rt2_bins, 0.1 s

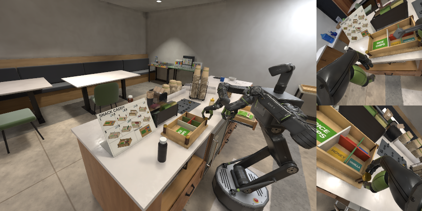R 505 30 297, 0 0 -100, 88 -47 0, 26, tips 15 25 125, 24 66 125, 6 66 125, -10 43 56, -22 42 51. L 424 286 453, 0 1 -100, -100 1 0, 21, tips 15 -29 124, 24 -64 125, 6 -65 125, -10 -40 66, -21 -40 60. Base. Camera 747 1135 888, 17 -89 -43, -98 -20 4

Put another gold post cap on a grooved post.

0 128 128 128 128 128 128 147 128 124 128 128 133 128 128 133 128 128 128 131 128 128 131 128 128 128 128 128 128 200 128 128 128 128 128 128 128 128 128 128 128 128 128 128 128 128 128 128
